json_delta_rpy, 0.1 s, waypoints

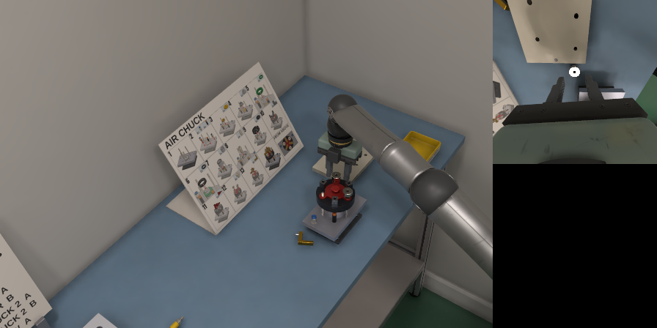R 721 67 57, -4 8 -100, -90 -44 0, 41. Base. Camera -197 790 1256, 64 -31 -70, -51 -85 -9

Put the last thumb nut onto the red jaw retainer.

{"arm": {"position": {"x": 0.0, "y": 0.0, "z": -3.3}, "rotation": {"roll": 0.0, "pitch": -0.1, "yaw": -0.2}}, "base": {"forward": -0.2, "left": 0.5, "turn_left": 0.0}}
